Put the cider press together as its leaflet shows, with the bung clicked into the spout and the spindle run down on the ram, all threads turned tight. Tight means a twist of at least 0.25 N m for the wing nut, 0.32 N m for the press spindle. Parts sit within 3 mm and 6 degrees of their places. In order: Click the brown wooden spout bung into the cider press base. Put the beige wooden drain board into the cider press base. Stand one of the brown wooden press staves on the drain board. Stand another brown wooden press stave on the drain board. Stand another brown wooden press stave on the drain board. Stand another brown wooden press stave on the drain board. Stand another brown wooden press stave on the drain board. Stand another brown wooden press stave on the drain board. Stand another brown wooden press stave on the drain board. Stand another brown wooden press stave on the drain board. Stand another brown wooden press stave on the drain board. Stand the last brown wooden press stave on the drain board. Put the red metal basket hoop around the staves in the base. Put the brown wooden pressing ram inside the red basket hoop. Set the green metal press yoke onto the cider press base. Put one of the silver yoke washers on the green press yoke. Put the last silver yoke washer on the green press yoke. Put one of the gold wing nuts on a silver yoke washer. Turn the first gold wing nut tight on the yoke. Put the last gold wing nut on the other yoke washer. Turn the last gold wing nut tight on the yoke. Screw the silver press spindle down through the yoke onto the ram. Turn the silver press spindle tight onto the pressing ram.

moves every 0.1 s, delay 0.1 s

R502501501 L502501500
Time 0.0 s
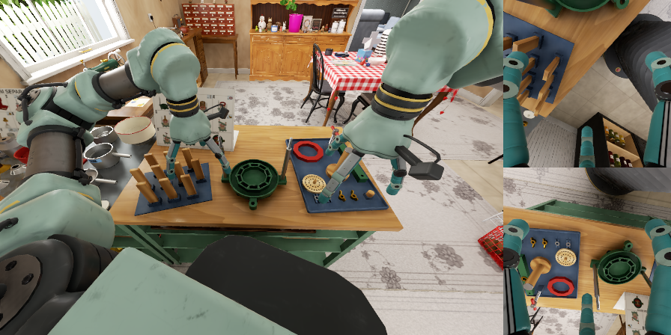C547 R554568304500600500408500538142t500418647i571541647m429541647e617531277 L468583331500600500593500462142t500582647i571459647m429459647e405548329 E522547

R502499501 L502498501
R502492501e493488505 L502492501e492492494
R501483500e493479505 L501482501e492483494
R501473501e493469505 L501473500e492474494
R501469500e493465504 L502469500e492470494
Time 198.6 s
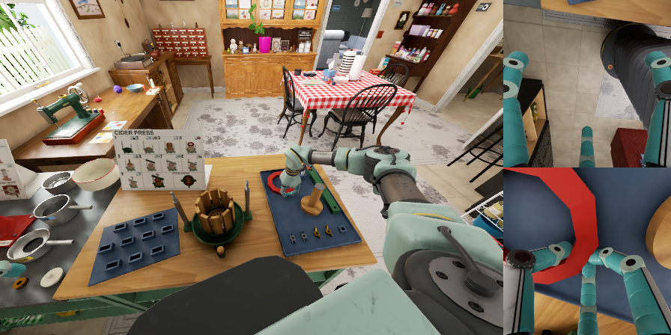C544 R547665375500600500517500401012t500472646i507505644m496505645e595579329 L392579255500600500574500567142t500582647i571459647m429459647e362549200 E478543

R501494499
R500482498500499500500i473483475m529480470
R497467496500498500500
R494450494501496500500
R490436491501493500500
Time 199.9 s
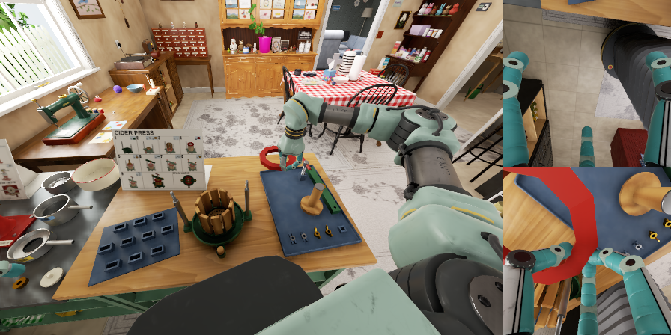C544 R537611367499600501537501407012t500472646i507505643m497505645e600552330 L392579255500600500574500567142t500582647i571459647m429459647e362549200 E478543

R459463465500490500500
R449480458500490501500
R442492452501490501500
R438498449501490501500
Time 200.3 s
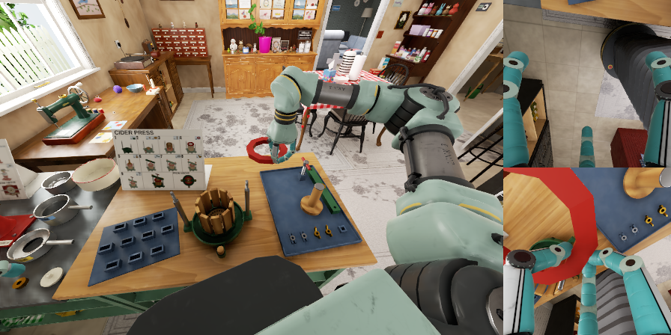C544 R524596357499600501548501412012t500472646i507505643m497505645e593542332 L392579255500600500574500567142t500582647i571459647m429459647e362549200 E478543

R436500447501490501500
R436501447500490501500
R438504449500490501500
R443509453500490501500
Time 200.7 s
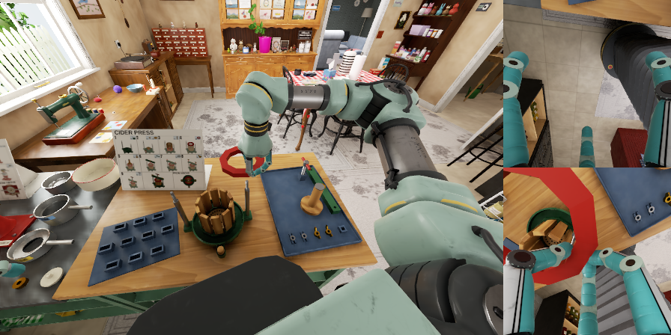C544 R503595341499600502557502418012t500472646i507505643m497505645e576542338 L392579255500600500574500567142t500582647i571459647m429459647e362549200 E478543

R453522461501490501500
R467538471501490501500
R481553482501490501500
R492562491501491501500
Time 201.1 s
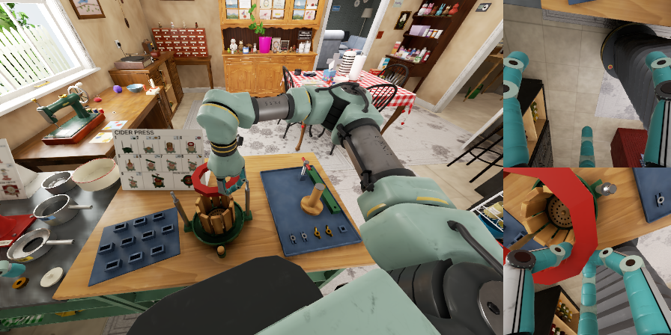C543 R486601327499600502567502425012t500472646i507505643m497505645e557545342 L392579255500600500574500567142t500582647i571459647m429459647e363549200 E478543

R498557497501493501500
R501544499501495501500
R502527499
R502513499
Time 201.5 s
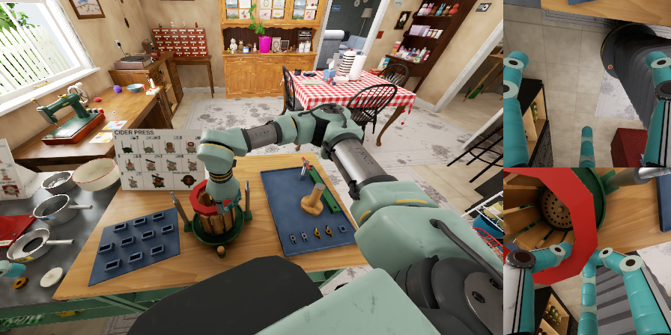C544 R483620325499600502573502432012t500472646i507505643m497505645e554557342 L392579255500600500574500567142t500582647i571459647m429459647e363549200 E478543

R502505499500499501500
hold
R502500500500500501500
hold
